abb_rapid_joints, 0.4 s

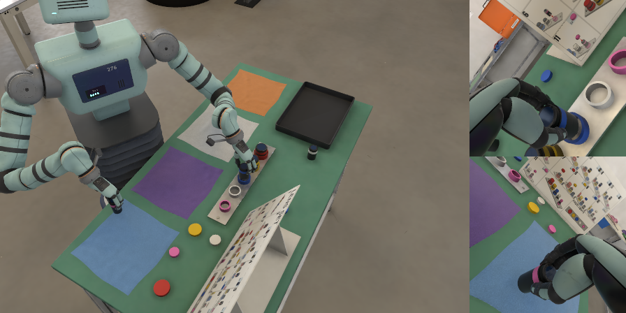R joints 33 39 -29 129 68 -108 67, 430 -129 96, 0 0 -100, 90 43 0, 22, tips 12 21 104, 17 56 105, 3 56 105. L joints 25 37 -8 113 55 -115 80, 507 316 77, 0 0 -100, -94 -35 0, 30, tips 13 -18 104, 19 -61 105, 4 -61 105. Torso joints 256. Base. Camera 1206 -125 1103, -56 33 -76, 50 87 0
T_ROB_R: MoveAbsJ [32.7,39.0,-29.2,128.6,68.4,-107.6,66.7], vmax, fine, tool0;
T_ROB_R: g_MoveTo 22.2;
T_ROB_R: Set_thumb [11.6,21.4,104.1];
T_ROB_R: Set_index [17.3,56.3,105.0];
T_ROB_R: Set_middle [2.8,56.1,105.1];
T_ROB_L: MoveAbsJ [25.2,36.6,-7.6,112.5,55.2,-114.7,79.9], vmax, fine, tool0;
T_ROB_L: g_MoveTo 30.2;
T_ROB_L: Set_thumb [13.1,-17.9,104.4];
T_ROB_L: Set_index [18.5,-60.7,105.2];
T_ROB_L: Set_middle [3.5,-60.7,105.1];
Set_torso [255.5];
Set_base [0.0,0.0,0.0];

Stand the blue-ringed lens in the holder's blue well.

T_ROB_R: MoveAbsJ [32.7,39.0,-29.2,128.7,68.5,-107.7,66.7], vmax, fine, tool0;
T_ROB_R: g_MoveTo 7.6;
T_ROB_R: Set_thumb [14.4,48.4,94.1];
T_ROB_R: Set_index [16.7,36.8,97.2];
T_ROB_R: Set_middle [3.3,48.2,102.5];
T_ROB_L: MoveAbsJ [25.0,36.6,-7.7,112.3,54.9,-114.2,79.7], vmax, fine, tool0;
T_ROB_L: g_MoveTo 15.8;
T_ROB_L: Set_thumb [17.0,-46.9,94.3];
T_ROB_L: Set_index [17.2,-41.1,99.2];
T_ROB_L: Set_middle [4.0,-49.1,101.1];
